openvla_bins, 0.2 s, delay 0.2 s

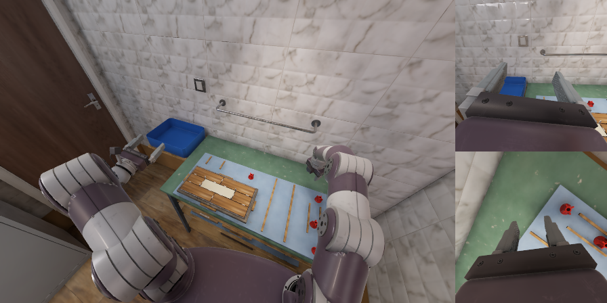R 474 125 842, 26 53 81, 34 73 -59, 52. L -326 -38 648, 34 -71 62, 92 37 -9, 94. Base. Camera 826, 0 -72 -70

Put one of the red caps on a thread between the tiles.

136 143 116 123 133 159 142 128 128 128 128 128 128 255 128 128 128
